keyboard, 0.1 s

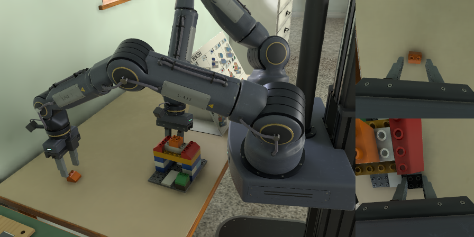R -56 602 873, -9 98 -18, -88 0 47, 30. L -376 594 787, 0 100 0, 30 0 95, 48. Base. Camera 639, -4 49 87, 100 7 0

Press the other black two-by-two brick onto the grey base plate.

R> f2 x30
